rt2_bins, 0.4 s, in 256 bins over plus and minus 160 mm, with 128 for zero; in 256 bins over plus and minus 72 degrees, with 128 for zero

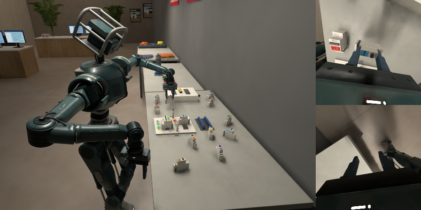R 330 -413 146, -1 -1 -100, -100 0 1, 58. L 352 500 120, 1 1 -100, 95 32 1, 43. Base. Camera 534 -1012 752, -17 89 -42, 98 18 0

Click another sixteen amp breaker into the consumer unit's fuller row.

0 128 128 128 128 128 128 121 129 83 153 128 128 55 181 128 128 128
